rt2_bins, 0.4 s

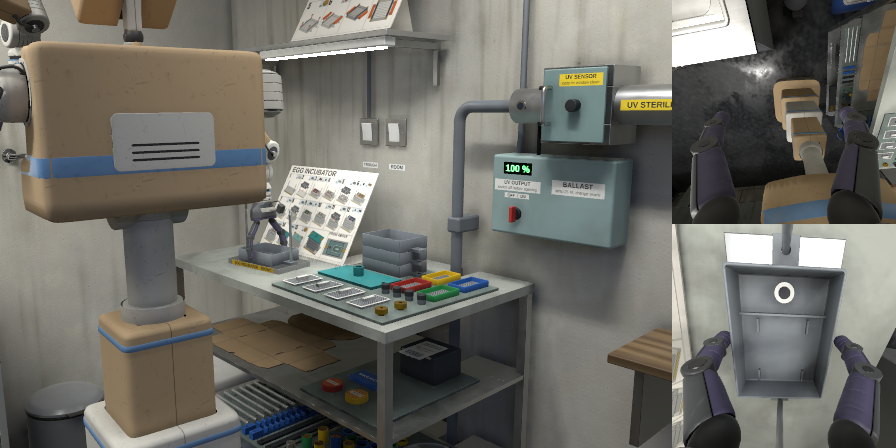R 410 -496 42, -15 -2 -99, -22 98 1, 121, tips 0 -69 146, 0 69 146. L 430 124 398, 1 0 -100, -1 -100 0, 126, tips 0 75 146, 0 -74 147. Base. Camera -1223 432 458, 80 -58 -18, -59 -81 -1

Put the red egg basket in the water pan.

0 128 128 157 127 127 129 13 128 128 128 128 128 128 128 128 128 128 128 128 0 128 128 128 128 128 128 128 128 128
